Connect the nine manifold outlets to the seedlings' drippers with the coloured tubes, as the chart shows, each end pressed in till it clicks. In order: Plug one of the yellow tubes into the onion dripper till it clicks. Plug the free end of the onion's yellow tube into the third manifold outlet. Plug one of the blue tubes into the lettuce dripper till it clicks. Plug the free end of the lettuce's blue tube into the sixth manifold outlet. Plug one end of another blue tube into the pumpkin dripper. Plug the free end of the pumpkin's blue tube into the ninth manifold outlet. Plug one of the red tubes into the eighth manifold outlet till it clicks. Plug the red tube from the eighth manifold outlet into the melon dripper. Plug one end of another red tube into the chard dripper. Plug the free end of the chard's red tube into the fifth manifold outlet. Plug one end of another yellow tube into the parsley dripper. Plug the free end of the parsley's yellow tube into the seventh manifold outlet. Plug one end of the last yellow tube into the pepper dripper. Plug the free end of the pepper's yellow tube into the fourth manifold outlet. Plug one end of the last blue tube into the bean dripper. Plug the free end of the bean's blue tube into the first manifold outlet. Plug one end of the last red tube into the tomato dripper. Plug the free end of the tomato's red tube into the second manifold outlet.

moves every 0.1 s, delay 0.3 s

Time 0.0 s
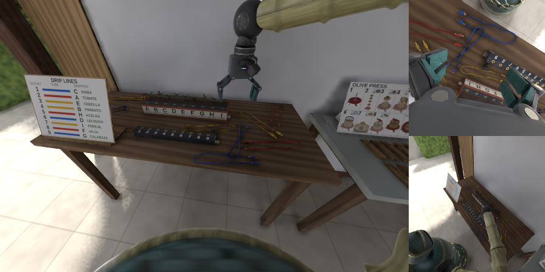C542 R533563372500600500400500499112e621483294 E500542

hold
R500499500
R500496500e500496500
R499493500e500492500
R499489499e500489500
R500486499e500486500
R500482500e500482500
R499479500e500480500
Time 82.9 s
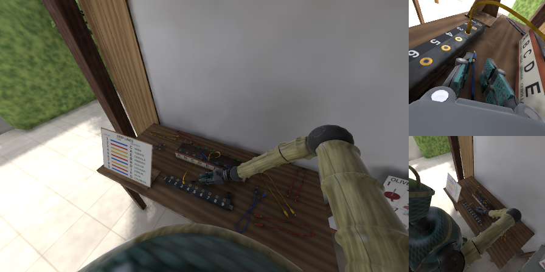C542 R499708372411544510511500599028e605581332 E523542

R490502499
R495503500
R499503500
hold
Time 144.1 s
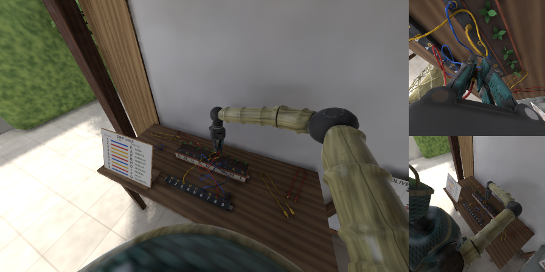C542 R523665398508596471596501528012e598567334 E523542

R499511499500495500500e496507502
R500506499500497500500
hold
R499500500
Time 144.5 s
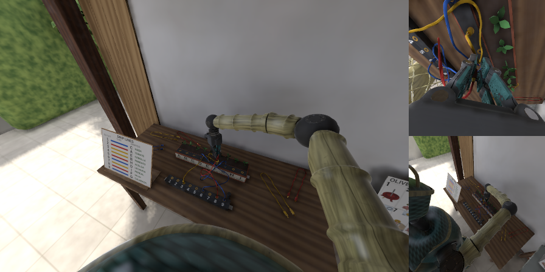C542 R522676398514595472589500545012e592574336 E523542

hold
R499498500500501500500
R500493500500503500500
R501486500500505500500
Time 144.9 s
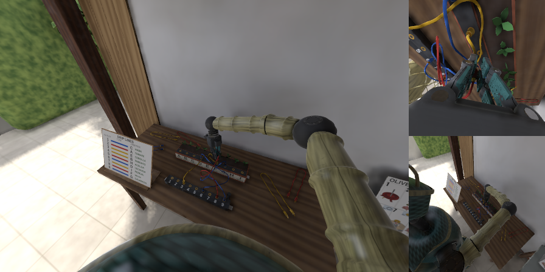C542 R522678398515595473588500548012e592575336 E523542

R502480501500509500500
R502478501500512500500
R502483501499516500500e508495497
R503492501499520500500e509500497
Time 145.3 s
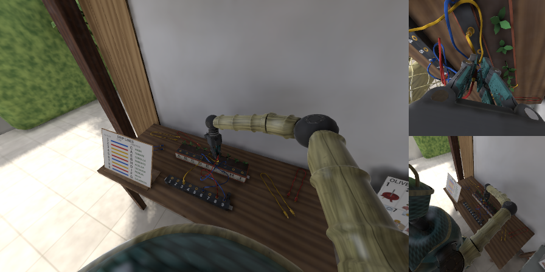C542 R522675398514595472590500544012e593573336 E523542

R503497502500522501500e512502496
R503497502500524501500
R503498500500525500500
R503497500500525500500
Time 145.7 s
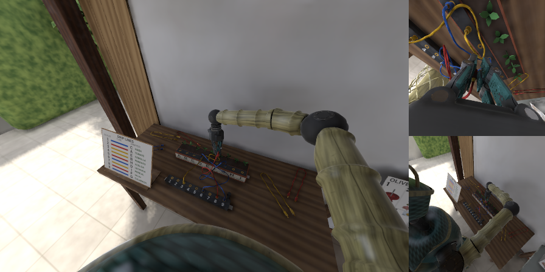C542 R523668398507595470598500522012e596570335 E523542

R503497500500524500500e515500494
R503498500499524500500
R503500499499525501500
R501500499500525501500
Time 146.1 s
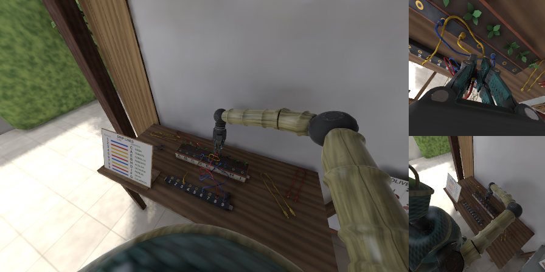C542 R524667399495595470599500485012e601568333 E523542

R501501499500524500500e515498493
R501502498500524500500
R500504498500524500500
R500503498500524500500
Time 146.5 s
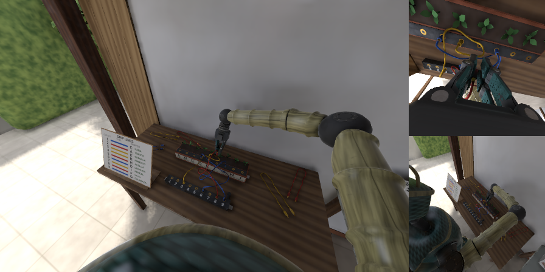C542 R525666399484595473586500449012e608567330 E523542

R499502497500524500500
R499502497500522501500e512495493
R500503497500520501500
R500502498500519500500
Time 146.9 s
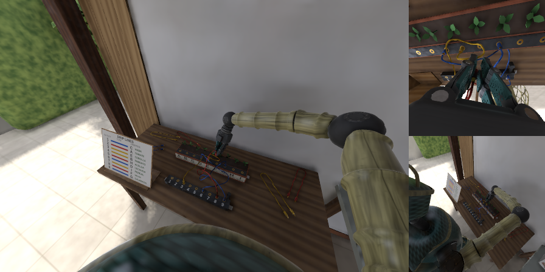C542 R525668398476595480562499422012e613565327 E523542

R499501498500515500500
R498501498500511500500
R499501499500506500500
hold
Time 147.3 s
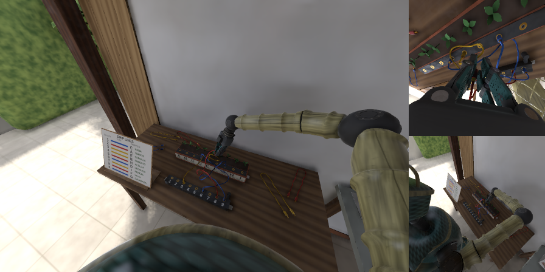C542 R525669397471595489535500406012e616562325 E523542

R500500500
hold
hold
hold
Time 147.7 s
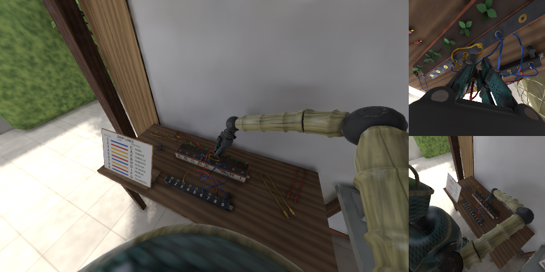C542 R525670396470595492525500403012e617560325 E523542

R501499494500505501500
R502499488500510501500e510493493
R502502484500513501500
R501507483499515502500
R500514487499514501500
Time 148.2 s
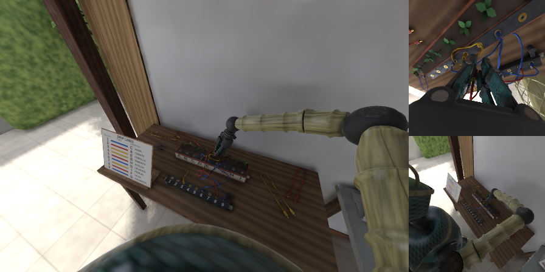C542 R525670395469595493522500402012e618559324 E523542

R500520491500511500500
R499521495500506500500
R500519499
R501517503500498500500e499517504
